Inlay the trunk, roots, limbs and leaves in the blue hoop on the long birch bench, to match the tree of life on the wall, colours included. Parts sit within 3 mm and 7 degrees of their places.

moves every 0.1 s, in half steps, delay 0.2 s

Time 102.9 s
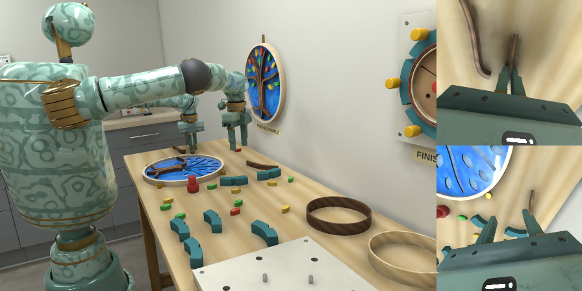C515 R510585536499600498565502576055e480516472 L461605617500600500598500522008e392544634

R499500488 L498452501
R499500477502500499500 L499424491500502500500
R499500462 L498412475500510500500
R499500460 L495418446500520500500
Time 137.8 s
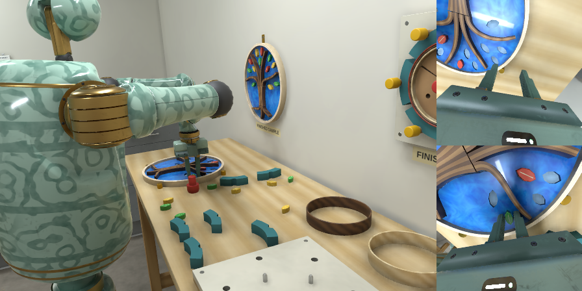C515 R469605523500600499597500523021e493529459 L461584585500600501464500593048e390526574

R502440496 L515500468
R511420488500508500500 L526500439
R524420472500518500527 L537500412
R550438449500534500500 L545500395
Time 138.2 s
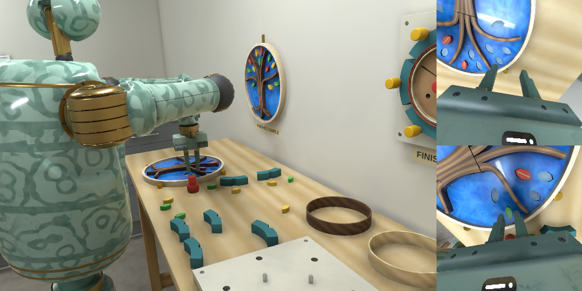C515 R469595522500600499598500521021e495523457 L464585579500600501464500593048e393526574

R572460428500550500500 L551502386
R588482412500562500500 L552502381
R595494405500566500500 L552504381
R597500401498568501500 L552504381
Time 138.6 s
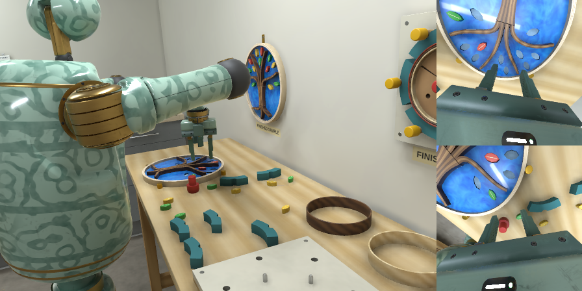C515 R483585509500600500599500489048e507517442 L474585556500600501464499593048e404525570

R597500401498566501500 L550504382
R599500400500554500500 L549504380
R599500400499540498500 L550502382
R599500400497524499500 L550502382
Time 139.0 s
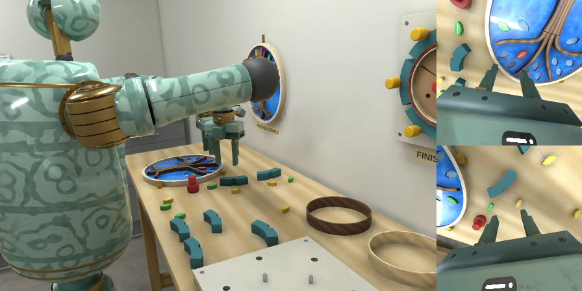C515 R503585489499600500585501447048e518517419 L485587532500600501464499593048e420524561

R597500401 L549504383
R597500401499502498500 L549510383
R596500402 L547518387
R592500407 L541532403500500500500
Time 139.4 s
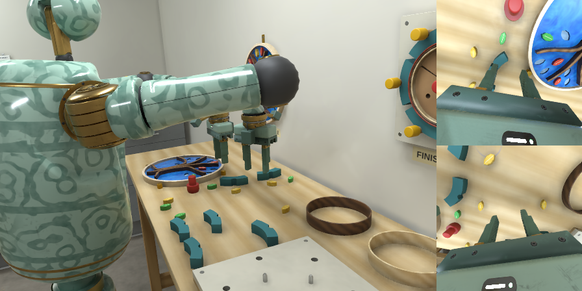C515 R523585468500600500578500438048e521516397 L496588508499600501464499593048e436524545

R580500418 L530542427
R558498439 L517540457
R536498464 L508530483
R516498484 L502518496
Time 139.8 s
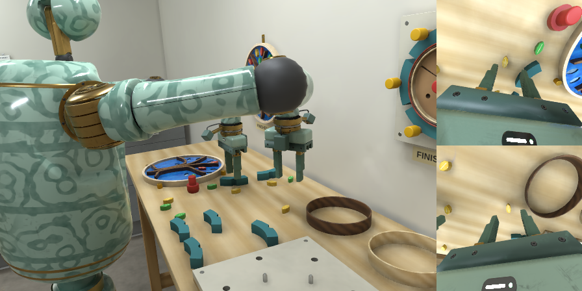C515 R539585451500600500578500438048e519517383 L502595491499600501464498593048e444529531

hold
hold
R500498500
hold
hold
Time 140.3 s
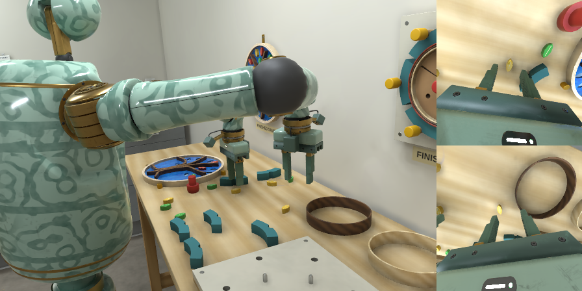C515 R542585449500600499578499438048e519517382 L503598491500600501464499593048e445531530

hold
hold
hold
L498500501
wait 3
L497510499500498500482
L496522501
L497530499
L498528501
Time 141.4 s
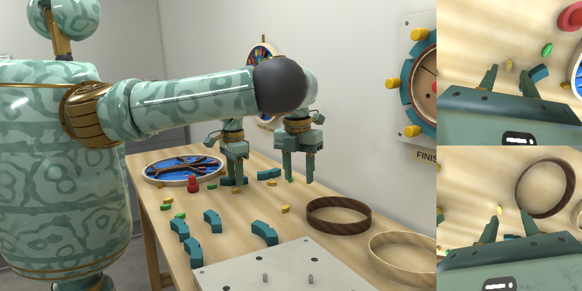C515 R542585449500600499578499438048e519517382 L503599491499600501464499593030e444532530

L499520498
L500512500
L500506500499500498500
hold
